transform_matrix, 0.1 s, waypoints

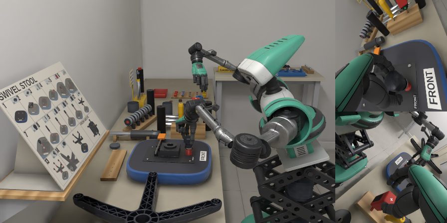R 440 -305 279, -1 -2 -100, -26 97 -2, 41, tips 15 19 125, 24 74 125, 6 75 126, -10 40 66, -22 39 60. L 498 78 144, 2 -2 -100, -42 91 -3, 57, tips 15 -11 124, 24 -82 125, 6 -83 125, -10 -40 62, -22 -39 58. Base. Camera 430 1556 777, 10 -94 -32, -99 -10 -2
right matrix: -0.966 -0.258 -0.006 0.440 -0.258 0.966 -0.020 -0.305 0.011 -0.018 -1.000 0.279; gripper: 0.041; thumb: 0.015 0.019 0.125; index: 0.024 0.074 0.125; middle: 0.006 0.075 0.126; ring: -0.010 0.040 0.066; little: -0.022 0.039 0.060
left matrix: -0.909 -0.416 0.019 0.498 -0.417 0.909 -0.020 0.078 -0.009 -0.026 -1.000 0.144; gripper: 0.057; thumb: 0.015 -0.011 0.124; index: 0.024 -0.082 0.125; middle: 0.006 -0.083 0.125; ring: -0.010 -0.040 0.062; little: -0.022 -0.039 0.058
base: 0.000 0.000 0.000

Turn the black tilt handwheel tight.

right matrix: -0.966 -0.259 -0.007 0.440 -0.259 0.966 -0.021 -0.305 0.012 -0.018 -1.000 0.278; gripper: 0.040; little: -0.021 0.039 0.060
left matrix: -0.376 -0.926 0.016 0.496 -0.926 0.376 -0.019 0.077 0.012 -0.022 -1.000 0.144; thumb: 0.015 -0.010 0.124; ring: -0.010 -0.040 0.065; little: -0.021 -0.039 0.060
base: -0.001 0.000 0.000
